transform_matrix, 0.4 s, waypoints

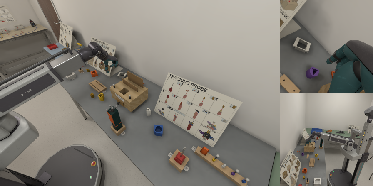R 694 -256 229, -4 2 -100, 99 -15 -4, 44, tips 15 4 122, 15 91 122, 7 36 86, -8 32 78, -18 32 70. Base. Camera 45 -807 756, 64 32 -70, 40 -91 -6
matrix: 0.155 0.987 -0.039 0.694 0.988 -0.154 0.023 -0.256 0.016 -0.042 -0.999 0.229; gripper: 0.044; thumb: 0.015 0.004 0.122; index: 0.015 0.091 0.122; middle: 0.007 0.036 0.086; ring: -0.008 0.032 0.078; little: -0.018 0.032 0.070
base: 0.000 0.000 0.000

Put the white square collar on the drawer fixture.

matrix: 0.156 0.987 -0.037 0.696 0.988 -0.155 0.021 -0.255 0.015 -0.040 -0.999 0.229; thumb: 0.015 0.005 0.122; index: 0.015 0.090 0.122; ring: -0.008 0.032 0.077
base: 0.051 0.071 0.004
